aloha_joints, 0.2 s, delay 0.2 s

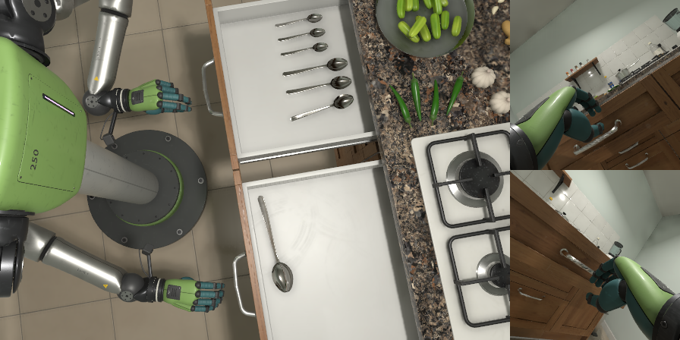R joints -30 -9 24 106 -60 26 61, 394 -312 16, 77 -4 -64, 63 -4 77, 19, tips 15 30 124, 21 64 125, 4 64 125, -12 65 122, -28 67 109. L joints 22 45 -111 123 -82 -107 107, 293 156 97, 83 4 -55, -55 -6 -83, 20, tips 15 -29 124, 24 -64 125, 6 -65 126, -10 -40 66, -22 -39 60. Camera 492 -144 1196, -1 13 -99, 100 4 0
[0.384, 0.791, -1.944, 2.139, -1.434, -1.872, 1.876, 0.21, 0.015, -0.029, 0.124, 0.024, -0.064, 0.125, 0.006, -0.065, 0.126, -0.010, -0.040, 0.066, -0.022, -0.039, 0.060, -0.517, -0.162, 0.412, 1.852, -1.044, 0.448, 1.061, 0.20, 0.015, 0.030, 0.124, 0.021, 0.064, 0.125, 0.004, 0.064, 0.125, -0.012, 0.065, 0.122, -0.028, 0.067, 0.109]

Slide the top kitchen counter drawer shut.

[0.225, 0.898, -1.791, 1.992, -1.411, -1.714, 2.094, 0.21, 0.015, -0.029, 0.124, 0.024, -0.065, 0.125, 0.006, -0.065, 0.126, -0.010, -0.040, 0.065, -0.022, -0.039, 0.060, -0.517, -0.163, 0.412, 1.852, -1.045, 0.447, 1.060, 0.21, 0.015, 0.029, 0.124, 0.021, 0.064, 0.125, 0.004, 0.064, 0.125, -0.012, 0.065, 0.122, -0.028, 0.067, 0.109]
